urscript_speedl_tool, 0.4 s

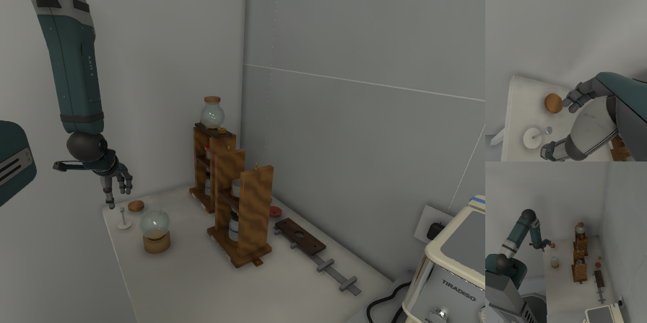R -350 432 670, 0 100 0, 4 0 100, 63, tips 16 7 125, 21 86 126, 4 85 126. Base. Camera 540, 2 41 91, 100 -4 0

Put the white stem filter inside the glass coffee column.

speedl(in_tool([-0.002, 0.002, 0.071, 0.00, 0.00, 0.00]), a=5)
rq_move(126)
set_thumb([0.000, 0.013, 0.000])
set_index([0.000, -0.014, 0.000])
set_middle([0.000, -0.016, 0.000])
set_base([0.000, 0.000, 0.000])
